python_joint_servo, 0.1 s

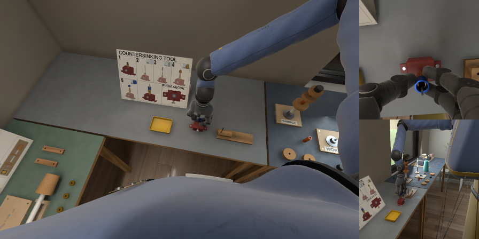R joints 87 31 -127 120 -57 -21 -73, 533 -144 89, 0 0 -100, -40 -92 0, 9, tips 0 -16 176, 15 15 178, -15 16 178. Torso joints 920. Camera 121 -11 916, 46 -3 -89, -7 -100 0
arm.servo_j([1.515, 0.548, -2.210, 2.091, -0.997, -0.363, -1.273])
arm.gripper.move(0.009)
arm.move_thumb(0.000, -0.016, 0.176)
arm.move_index(0.015, 0.015, 0.178)
arm.move_middle(-0.015, 0.016, 0.178)
torso.move(0.920)

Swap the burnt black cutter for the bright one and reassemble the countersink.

arm.servo_j([1.553, 0.527, -2.260, 2.101, -0.954, -0.352, -1.692])
arm.gripper.move(0.000)
arm.move_thumb(0.000, -0.007, 0.173)
arm.move_index(0.015, 0.006, 0.175)
arm.move_middle(-0.015, 0.010, 0.176)
torso.move(0.918)
